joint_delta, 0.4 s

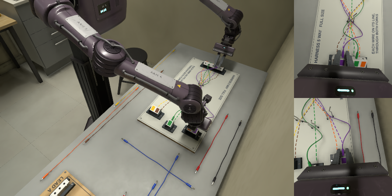R joints 70 8 -97 30 -54 25 27, 635 -49 64, 4 50 -87, 100 -3 3, 15. L joints 75 41 -120 34 -52 54 6, 551 400 65, 0 -50 -86, -100 1 0, 15. Torso joints 828. Base. Camera 735 -578 772, -39 55 -74, 82 57 -1

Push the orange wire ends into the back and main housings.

R520624566697457413532500 L564579540633437420497500 B500500500
